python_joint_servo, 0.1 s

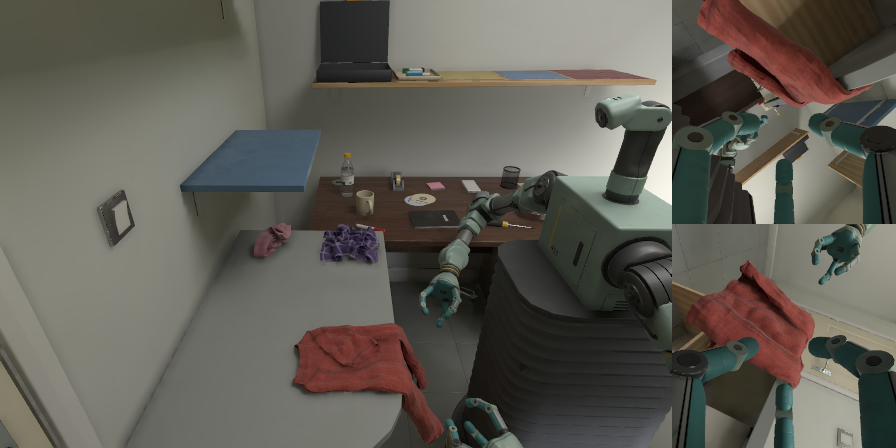R joints 21 56 -62 123 -87 11 135, 363 -65 765, 34 90 -25, 29 16 95, 54, tips 0 -35 147, 30 17 146, -31 18 146. L joints -21 45 8 108 -75 65 -16, 364 262 766, 46 -87 -19, 89 46 5, 53, tips 0 35 146, 29 -17 147, -30 -17 147. Torso joints 269. Base. Camera 600 808 1543, 6 -88 -48, -100 -5 -2
right.servo_j([0.361, 0.985, -1.085, 2.153, -1.514, 0.194, 2.354])
right.gripper.move(0.054)
right.move_thumb(0.000, -0.035, 0.147)
right.move_index(0.030, 0.017, 0.146)
right.move_middle(-0.031, 0.018, 0.146)
left.servo_j([-0.367, 0.786, 0.148, 1.885, -1.303, 1.132, -0.275])
left.gripper.move(0.053)
left.move_thumb(0.000, 0.035, 0.146)
left.move_index(0.029, -0.017, 0.147)
left.move_middle(-0.030, -0.017, 0.147)
torso.move(0.269)
base.move(0.000, 0.000, 0.000)

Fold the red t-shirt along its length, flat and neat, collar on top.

right.servo_j([0.422, 1.011, -1.077, 2.236, -1.970, 0.274, 2.807])
right.move_index(0.031, 0.017, 0.146)
left.servo_j([-0.400, 0.824, 0.190, 1.981, -1.330, 1.042, -0.086])
left.move_thumb(0.000, 0.034, 0.146)
left.move_index(0.030, -0.017, 0.147)
